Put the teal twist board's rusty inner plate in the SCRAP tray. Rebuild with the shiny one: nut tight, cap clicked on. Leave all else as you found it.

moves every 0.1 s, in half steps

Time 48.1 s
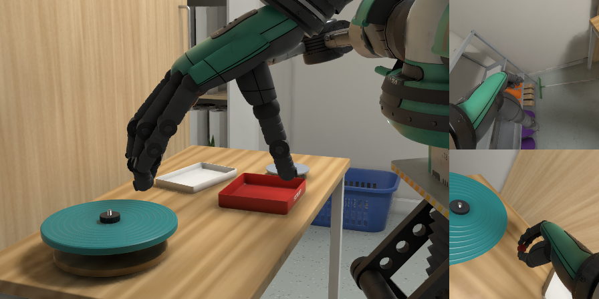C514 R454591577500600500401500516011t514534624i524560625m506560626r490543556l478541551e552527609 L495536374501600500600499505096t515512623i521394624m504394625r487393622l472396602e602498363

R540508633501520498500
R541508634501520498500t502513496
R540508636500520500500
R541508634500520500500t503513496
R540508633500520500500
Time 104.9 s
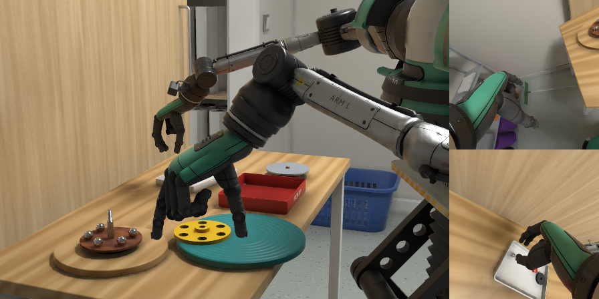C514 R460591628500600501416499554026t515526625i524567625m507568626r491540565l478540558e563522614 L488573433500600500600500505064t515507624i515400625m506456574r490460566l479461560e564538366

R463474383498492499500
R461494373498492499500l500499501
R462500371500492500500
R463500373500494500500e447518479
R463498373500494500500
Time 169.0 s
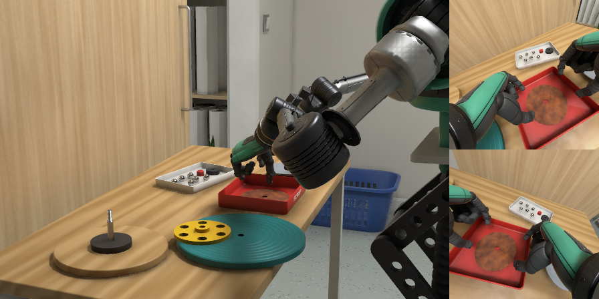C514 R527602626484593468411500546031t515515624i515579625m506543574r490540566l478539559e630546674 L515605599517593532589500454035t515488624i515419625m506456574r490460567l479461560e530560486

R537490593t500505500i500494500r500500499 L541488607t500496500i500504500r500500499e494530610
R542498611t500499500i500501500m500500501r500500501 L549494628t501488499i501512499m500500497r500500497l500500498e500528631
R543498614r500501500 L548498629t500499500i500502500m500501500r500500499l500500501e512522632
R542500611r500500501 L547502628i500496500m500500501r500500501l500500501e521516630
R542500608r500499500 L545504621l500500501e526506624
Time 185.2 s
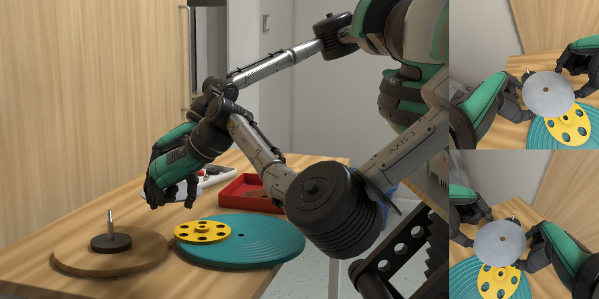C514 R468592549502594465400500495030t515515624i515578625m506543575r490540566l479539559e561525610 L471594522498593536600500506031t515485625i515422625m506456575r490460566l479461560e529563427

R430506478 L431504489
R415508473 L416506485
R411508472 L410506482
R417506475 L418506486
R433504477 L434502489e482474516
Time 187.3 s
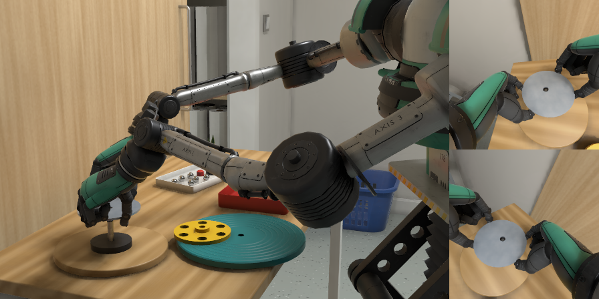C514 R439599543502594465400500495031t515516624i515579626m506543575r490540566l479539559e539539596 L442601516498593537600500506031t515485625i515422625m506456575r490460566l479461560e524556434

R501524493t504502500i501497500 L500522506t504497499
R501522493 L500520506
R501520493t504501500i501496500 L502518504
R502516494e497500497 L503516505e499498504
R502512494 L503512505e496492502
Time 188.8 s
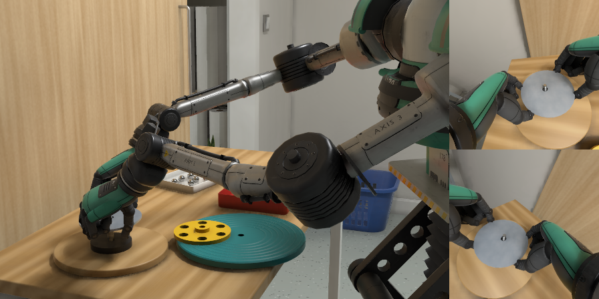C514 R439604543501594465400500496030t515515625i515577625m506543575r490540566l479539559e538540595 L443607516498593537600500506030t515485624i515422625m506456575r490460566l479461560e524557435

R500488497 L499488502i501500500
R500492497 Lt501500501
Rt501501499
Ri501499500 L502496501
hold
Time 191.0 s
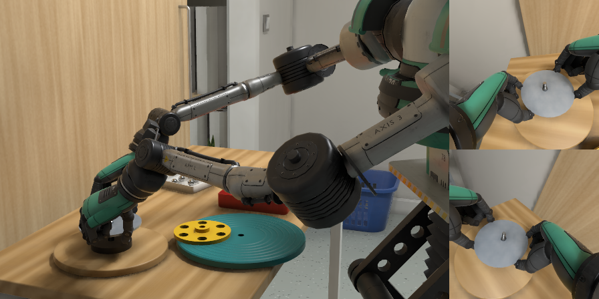C514 R439607543501594465400500496031t515515625i515579626m506543575r490540566l479539559e538541595 L442610517498593537600500506031t515485625i515421626m506456575r490460566l479461560e524557436

R503514497 L502514501i501501499e494492500
R503518497 L502516501e496494502
R503520497 L502516501t502499499e496496505
R501518498 L502514501i500501500e495494503
R501512498 L502512501e495492503
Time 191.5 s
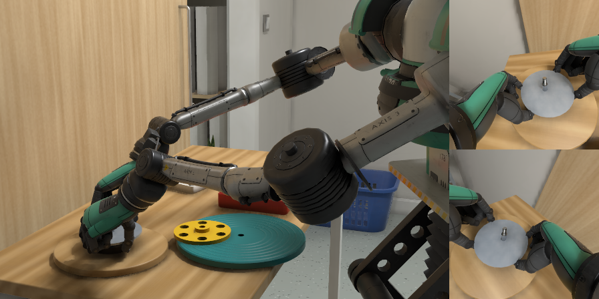C514 R439612543501594465400500496031t515515625i515579626m506543575r490540566l479539559e538543594 L442614517498593537600500506031t515484624i515421625m506456575r490460566l479461560e523555436

R501508498 L500508500e494492500
Rt502500499
hold
Li501501501
hold
Rt501497500i500502499 Lt502503501i501498501
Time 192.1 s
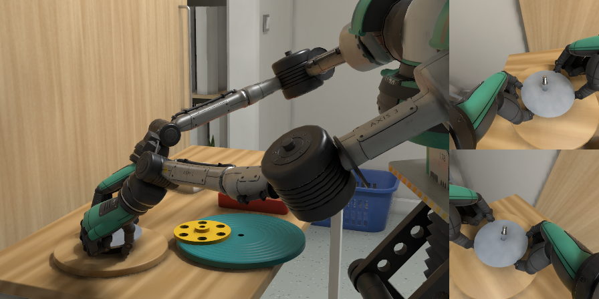C514 R439613543501594465400500496031t516515624i515579626m506543575r490540566l479539559e537543593 L442615516498593537600500506031t515485624i515421626m506456575r490460566l479461560e523555436

R500498500t501493500i500506499 Lt502507501i501494500
R500498503t501493501i500506500 L501498498t502507501i501494500
R500498506t501494501i500505500 L501498496t502505500i501495499
R500498506 L501498493i500498499
R500498506 L501498493t500495500i500504500m500500499r500500499
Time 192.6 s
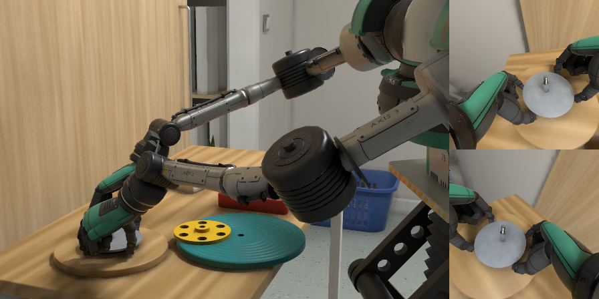C514 R439613544501594465400500495044t516506624i515586625m506543575r490540566l479539559e538543593 L442615516498593537600500506043t517493625i516414625m506456575r490460566l479461560e523555435

R500496506t500501500i500498500 L502496491t500485499i500513500m500500497r500500497l500500498
R501484511t500507500i501492500m500500498r500500499l500500499 L500484487t500479498i501519499l501500497
R500468518t499502500i500499501m500500499r500499500l501500500 L500468482t499504500i499496500m500500501r500500501l500500501
R498446527t499501500 L501446474t499513500i499488500l500500502
R499434533m500500501l500500501 L503434466t499513500i499488500
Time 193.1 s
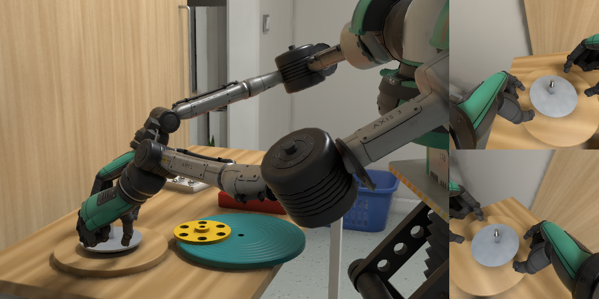C514 R439605548501594465400499496040t515509625i515584626m506543574r490540566l479539559e539541596 L443607511497593537600500506038t515489624i515416626m506456574r490460566l479461560e522554429

R500440528r500501500 L502440470i500497500
R500460521 L500458479
R498480509 L501480490
R499492504
hold
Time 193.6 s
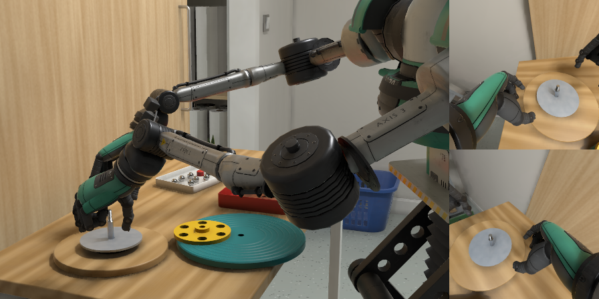C514 R439598552501594465400500495040t515509625i515585626m506543574r490541566l478539560e541537598 L443600508498593537600500506041t515491624i515415626m506456574r490460566l479461560e521552423

hold
hold
hold
hold
R500500497 L500500497
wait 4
Rt500498500i500503500
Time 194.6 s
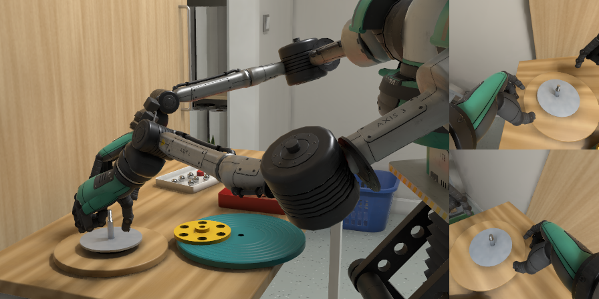C514 R439598551501594465400500495040t515509625i515585626m506543574r490541566l478539560e541537598 L443600507498593537600500506041t515491624i515415626m506456574r490460566l479461560e521552423

Rt500491501i500510500
Rt500484500i500516499
Rt500483498i500516498
Rt500488498i500510498
hold
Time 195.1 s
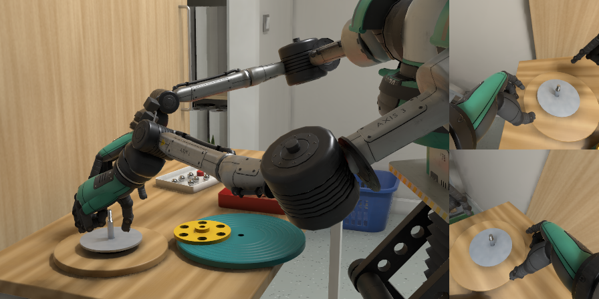C514 R439598551501594465400500495070t515489623i515605624m506543574r490541566l478539560e541537598 L443600507498593537600500506041t515491624i515415626m506456574r490460566l479461560e521552423

hold
hold
R507490498502500501500t500507501i500498501 L503476497497500500500
R517482496504500501500t500513502i500492502 L509454486493500499500e490478481
R538478492507500501500t500514500i500489501 L527438452489500501500e494474445
R559484489511500499500t500512495i500488500 L547442416486502498500
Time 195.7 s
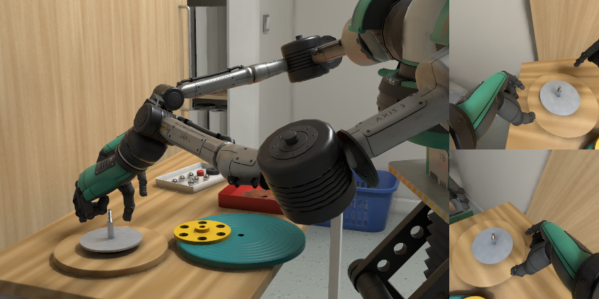C514 R442595551501595468400499495055t515500625i515597626m506543574r490541566l478539560e543535601 L445593503497594533600501506041t515491624i515415626m506456574r490460566l479461560e520549418

R571488484513500500500t500511488i500489493 L559450393486502498500
R574494481513500500500t501511484i500488486 L565464385484502497500
R572498482513500500500t501509487i501489484 L568472382483500499500e539480394
R571498484513500500500i502490489 L566474383484500497500e545474397
R573498485513500497500t500503498i501497496 L566472383484502497500e553470403
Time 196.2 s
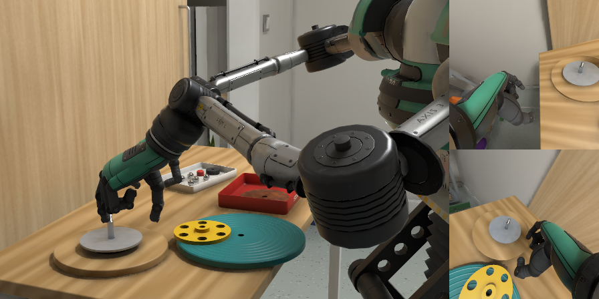C514 R460594547500598479400499496028t516517607i516576608m506543574r490541566l478539560e553530607 L461583475498598521600501506041t515491624i515415626m506456574r490460566l479461560e529545391

R573498485513500497500t500504500i500497500 L566472383484502497500e562468408
R571500484511500499500t500504499i500497499m500500499r500500499l500500499 L566472383484500497500e569460412
R571504484513500500500t500501500i500498500m500501500r500499500l501500500 L568474382483500496500
R568514484513500500500t500502500i500497499m500500499r500500499l501500499 L565474382483502496500
R561528486513500500500t501506499i501493498m500500497r500500497l500500498 L564476387484502497500
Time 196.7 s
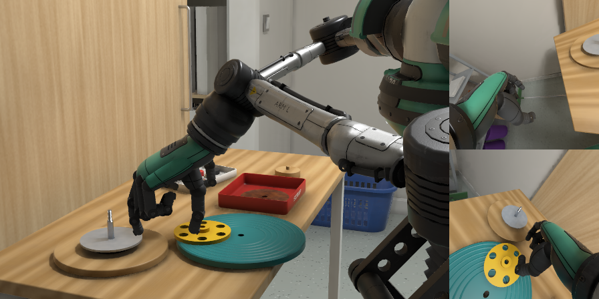C514 R479595544500600490400499496023t516521606i517572607m506544574r490540566l479539559e560526610 L478577445499600507600500505041t515491624i515415626m506456574r490460566l479461560e548535369

R546548489513500497500t500499500i500499500m500499500r499500500l500499500 L552480410487500497500
R529558493513500497500t500498500i499503501m500500502r500500501 L537486437491500498500
R512552495508500499500m500500502l500500501 L517492467494500498500
R504538498507500501500
R500520500
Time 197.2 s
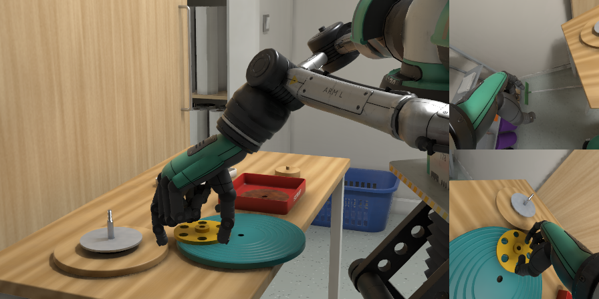C514 R486607543500600499400500496022t516521606i517573607m506543574r490540566l479539559e559531609 L486573430500600500600500505041t515491624i515415626m506456574r490460566l479461560e561528361

R500510500
hold
hold
hold
hold
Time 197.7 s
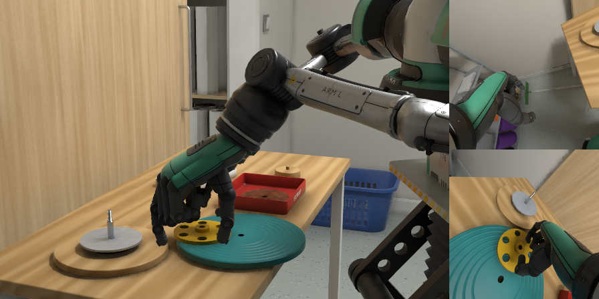C514 R486608543500600500400500496022t516521606i517573607m506543574r490540566l478539559e559532608 L486573430501600500600499505041t515491624i515415626m506456574r490460566l479461560e560528361

R494518500
R490534502e485512493
R493540502
R494532500t500502500i500497500
R500524500t501508500i501492500
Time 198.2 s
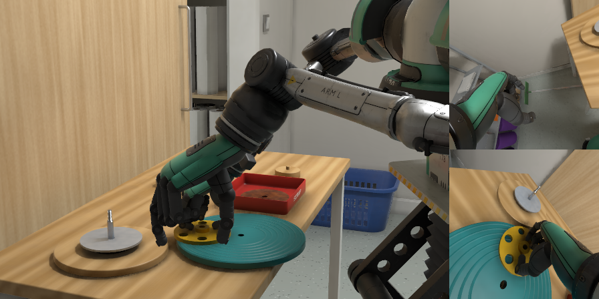C514 R484616543500600500400500496020t516522606i517571607m506543574r490540566l478539559e557534607 L486574430501600500600499505041t515491624i515415626m506456574r490460566l479461560e560528361

R500512500t501506501i500499500
R503508500t500502500i500499500m500500499r500500499l500500499
Rt500503499i500497499m500500497r500500497l501500497
Ri501495499
Rt501504499i501495499m500500497r500500497l501501497
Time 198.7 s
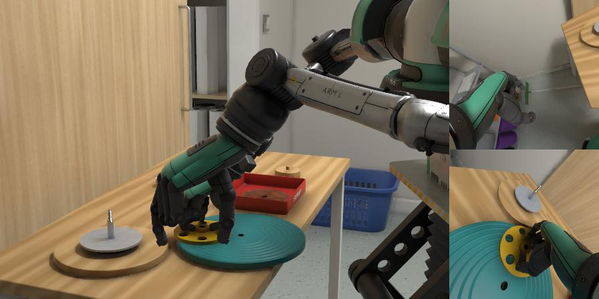C514 R484616543500600500400500496014t517526605i517567606m506544571r490540563l479539557e556535607 L486573430501600500600499505041t515491624i515415626m506456574r490460566l479461560e560528361

Rt501505499i501495499m500500497r500500497
Rm500500497r500500497l500500498
Rm500500497r500500497l500500498
hold
Rm500500497r500501497l500501498
R503502500
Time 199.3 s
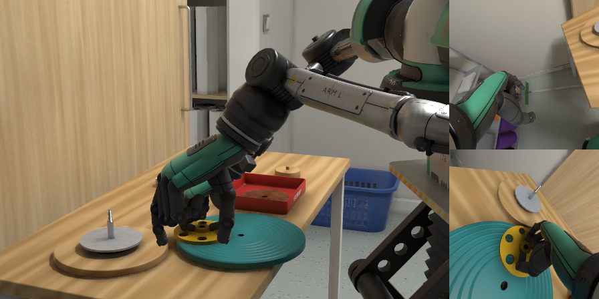C514 R484616543500600500400500496014t517527606i518568606m506544567r490540558l479540553e556535607 L486573430501600500600499505041t515491624i515415626m506456574r490460566l479461560e560528361

R503498500m500500497l500501498
R502492501m500501498r499501499
R500482500
R500464500t500503499i500496499m500501499r499502499
R500446500t500502500i500497500m500501500r500501500l500500501
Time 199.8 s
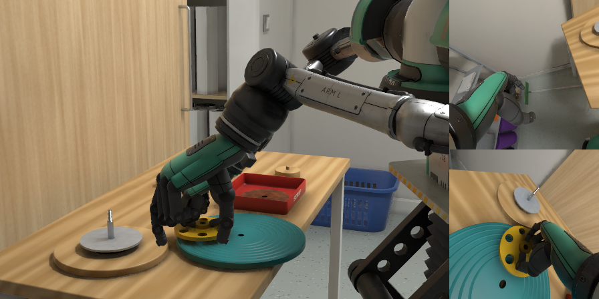C514 R484613543500600500400500497014t517527606i517567607m506545563r490542556l478541551e557533607 L486573430501600500600499505041t515491624i515415626m506456574r490460566l479461560e560528361

R496422499501498498500m500500502r500500501
R488406495t500503499
R464408490500498500500i501496498m500499501
R439426483500498500500t500504498i501495498m500500499r500501499
R414456475t500505499m500500498l500500499 L500500500
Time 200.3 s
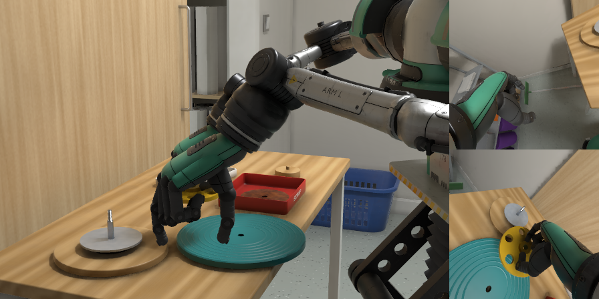C514 R478593541500600500400500495014t517527606i517567607m506544565r490542557l478541552e555529608 L486573430501600500600499505041t515491624i515415626m506456574r490460566l479461560e560528361

R399482470500498500500t501506498i501494497
R394496471500498500500e422530453
R394500471500498500500i501493498e423524449
R395504469t500506498e425522443
R401510469502498501500
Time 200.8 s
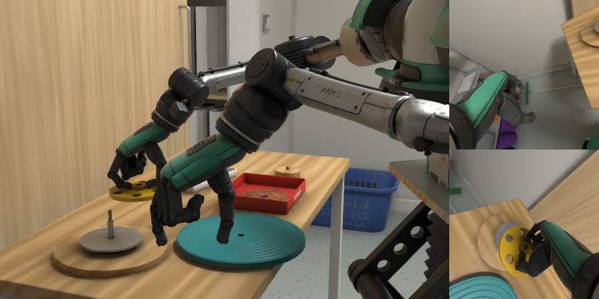C514 R451591533502600500400502493014t518527606i517567608m506545563r490543556l478541551e536537595 L486574430501600500600499505041t515491624i515415626m506456574r490460566l479461560e560528361

R424518478
R453526487
R480524496
R494516500
hold
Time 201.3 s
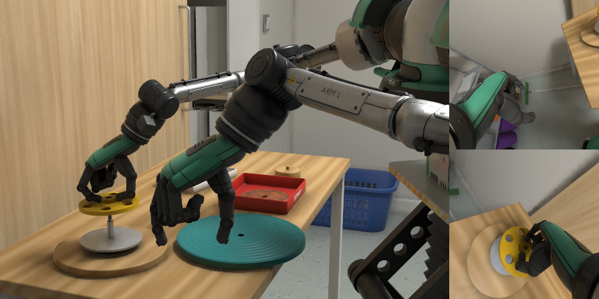C514 R440595530501600501400501493014t517527606i517567608m506545563r490543556l478541551e529540587 L486573430501600500600499505041t515491624i515415626m506456574r490460566l479461560e560528361

R500502500499500502500
R500500500
hold
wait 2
R500500500
R498502499
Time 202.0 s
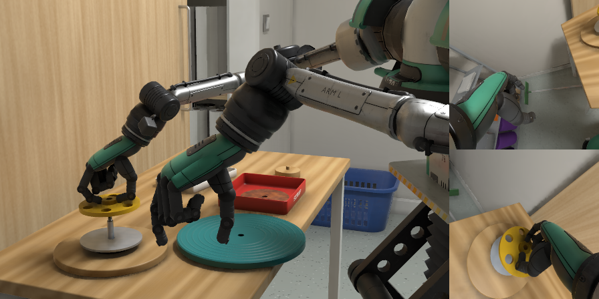C514 R440596530500600500400500493014t517527606i517567608m506545563r490543556l478541551e529540588 L486573430501600500600499505041t515491624i515415626m506456574r490460566l479461560e560528361

R500506497
R501510498
R501516498
R500520500
R500524500
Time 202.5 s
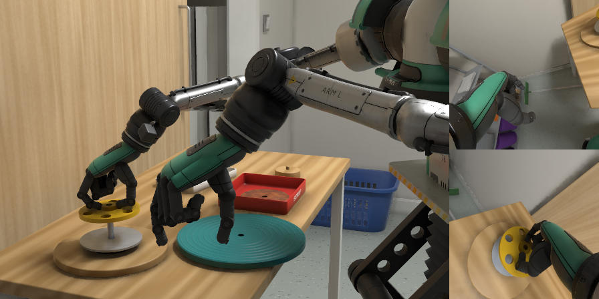C514 R440599530501600500400501493014t517527606i517567608m506545563r490543556l478541551e529542587 L486573430501600500600499505041t515491624i515415626m506456574r490460566l479461560e560528361

R502524501
R502522501
R500516500
R501510498
R501506498
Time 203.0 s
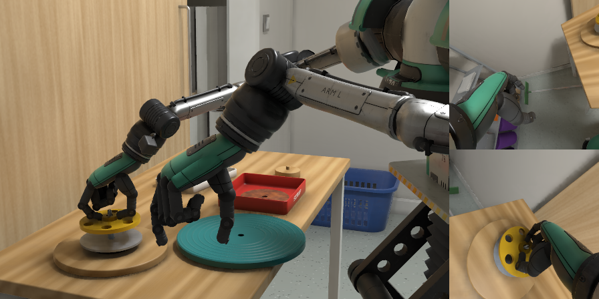C514 R440604530501600500400501493014t517527606i517567608m506545563r490543556l478541551e529544586 L486573430501600500600499505041t515491624i515415626m506456574r490460566l479461560e560528361

hold
R500502500
hold
hold
R500506500
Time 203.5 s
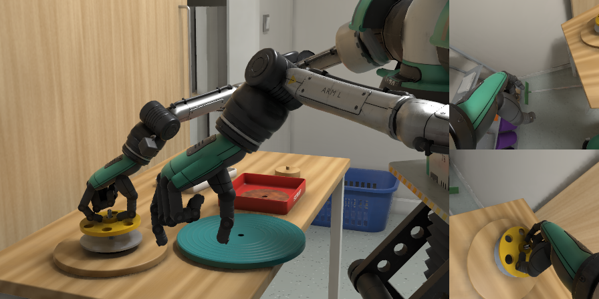C514 R440605530501600500400501493014t517527606i517567608m506545563r490543556l478541551e529544586 L486573430501600500600499505041t515491624i515415626m506456574r490460566l479461560e560528361

R503514500
R503524500
R500528500
R503534500
R506538500t500505499i501495498m500500502
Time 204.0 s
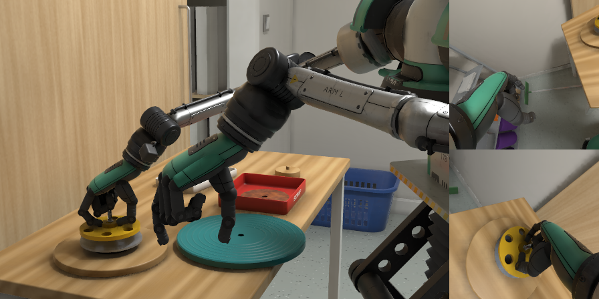C514 R440609530500600500400500493015t518526607i517567608m506545561r490543556l478541551e529545585 L487573430500600500600500505041t515491624i515415626m506456574r490460566l479461560e560528361

R501532498t499502499i500498499
R501514498t500499500i500499500m500500499
Rt500498500i500501501
Rt500498500i500502501
R503498497t499497500i499503500
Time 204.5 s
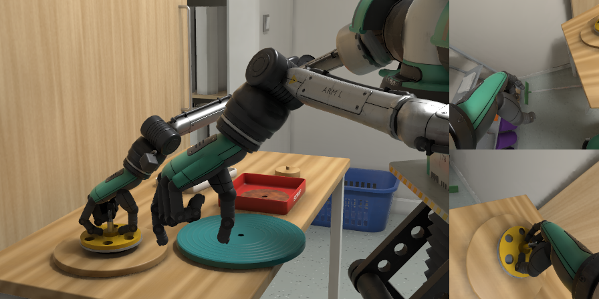C514 R440612530500600500400500493017t517525607i518567607m506545561r490543556l478541551e530547584 L486573430501600500600499505041t515491624i515415626m506456574r490460566l479461560e560528361

R503488497t499497500i499504500
R501460498i500504500e498480509
R501432498i500502500e497470513
R498418499m500501500e496468515
R500426500m500500503r500499502l500500501e495474512
